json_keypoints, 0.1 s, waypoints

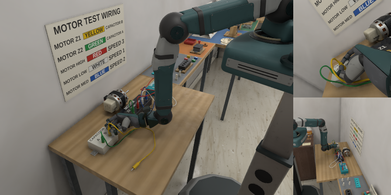R 429 454 907, 8 97 -23, 99 -9 -6, 0, tips 17 35 106, 18 57 109, 7 45 63. Camera -113 794 1492, 57 -60 -56, -72 -69 0
{"arm": {"points": [419.7, 337.5, 935.0, 418.8, 454.9, 908.0, 439.0, 453.0, 906.8], "thumb": [16.5, 35.3, 106.5], "index": [18.4, 56.7, 108.8], "middle": [6.6, 44.7, 62.8]}}

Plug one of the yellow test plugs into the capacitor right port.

{"arm": {"points": [419.7, 337.4, 934.8, 418.9, 454.7, 907.6, 438.7, 452.9, 906.5], "thumb": [18.4, 43.5, 102.8], "index": [20.0, 48.7, 104.3], "middle": [6.6, 44.5, 63.4]}}
